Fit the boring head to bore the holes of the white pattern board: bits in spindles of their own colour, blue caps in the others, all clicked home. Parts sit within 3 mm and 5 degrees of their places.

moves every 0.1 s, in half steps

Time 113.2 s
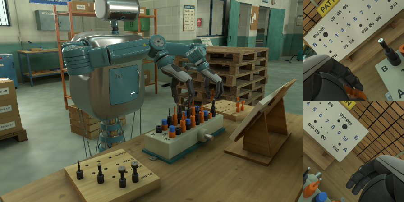C516 R520559461503600500575498434028t515525624i524569625m506568625e433520455 L566573526500600500417500556010t515467624i524442626m507441625e563526614

R424518426499512501500e420508475 L444490449500512500500
R426520427500512503500 L445492450500510500500e496494445
R426520427501512501500 L448492453500510500500e493492448
R424520426501512501500 L459496462500508500500
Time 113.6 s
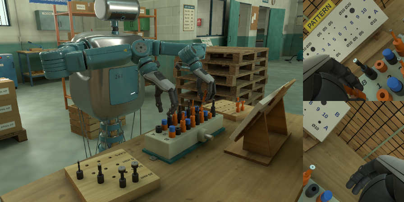C516 R504563445502600500568498427028t515525624i524569625m506568625e416521450 L554572516500600500422500563010t515467624i524442626m507441625e562525602

R424520426500512503500 L467502470
R426520427500512503500 L478506480500502500500
R426520427500512500500 L487508488500502500500
R424522426500512500500 L494506495
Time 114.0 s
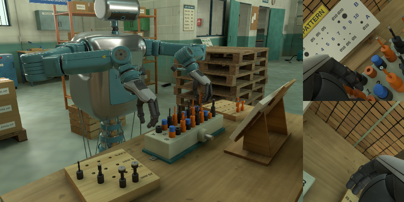C516 R488568430501600500562499421028t515525624i524569625m506568625e400523450 L550573512500600500423500564010t515467624i524442626m507441625e560526596

R424522426500512503500
R426522427500510503500e445496510
R426524427500510500500
R426524427500510500500
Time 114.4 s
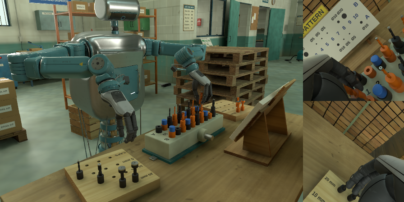C516 R472573414500600500556500417028t515525624i524569625m506568625e388523452 L550573512500600500423500564010t515467624i524442626m507441625e560526596

R427526428500508500500
R436526436499506501500
R445526447499504501500
R460522464500504500500
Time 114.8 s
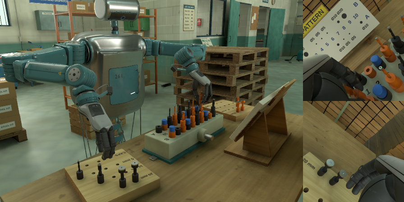C516 R459578401500600500552500415028t515525624i524569625m506568625e381524454 L550573512500600500423500564010t515467624i524442626m507441625e560526596

R476518478
R490512491
hold
hold
hold
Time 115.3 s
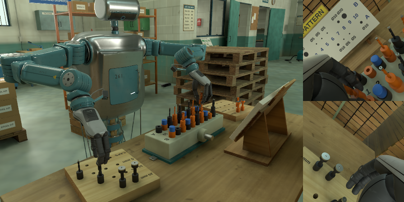C516 R457580400500600500552500414028t515525624i524569625m506568625e380525455 L550573512500600500423500564010t515467624i524442626m507441625e560526596

R500520497 L499502501t504475490i497514494m499511495
R500542497 L497504500t505473488i496515493m499512494
R500558497 L499510501t505471488i496517493m499514494
R501558499 L500512500
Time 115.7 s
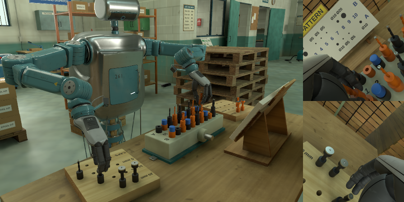C516 R457587399500600500552500414028t515525624i524569625m506568625e381527455 L550574512500600500423500564010t516466624i524441625m506441625e560526596

R500550500 L500514500
R499536501 L500512500
R500520500e504498498
R500508500 L499506501
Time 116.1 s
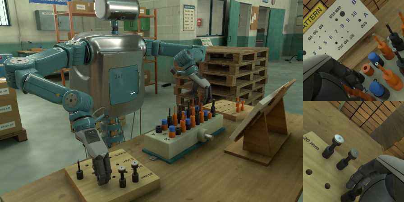C516 R457595399500600500552500414028t515525624i524569625m506568625e382529454 L550576512500600500423500564009t516466624i524442626m506442625e560528596

hold
hold
Rt501502500i500497500m500497500 L500516500
Rt501504500i500495500m500495500 L500526500
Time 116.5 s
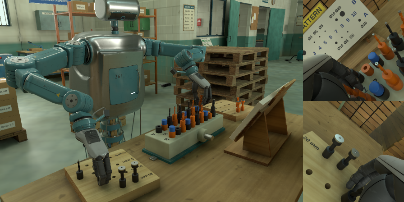C516 R457595399500600500552500414027t515525624i524568625m506567625e382528454 L550577512500600500423500564009t516466624i524442626m506442625e560528596

Ri500495500m500495500 L497528500
Rt500503500i500495500m500495500 L499528501
R500502500t500503500i500496500
Rt500503500 Lt502471487i497515494m499513493
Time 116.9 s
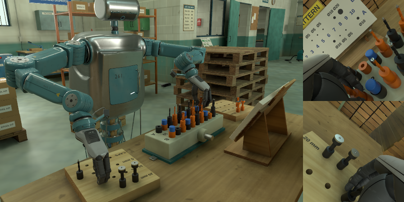C516 R457595399500600500552500414017t515530624i524562626m506561625e382528454 L550579512501600499423501564009t516467624i524442625m506442625e560530596

Rt500503501 L500512500
Rt500501499i500498499m500498499 L500506500
Rt501508497i499494498m500494498 L500500500
Rt501514495i499492497m499492497 L500496500
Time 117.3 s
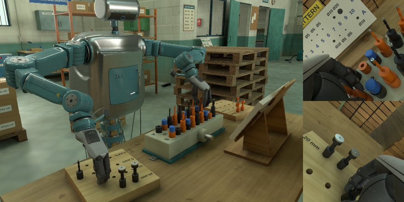C516 R457595399500600500552500414013t516532624i524560625m506560625e382529454 L550579512500600500423500564009t516466624i525442625m506442625e560529596

Rt501515496 L500496500
Rt501516495i499492498m500493497 L500496500
Rt501516495i498491498m500492497
Rt501514495
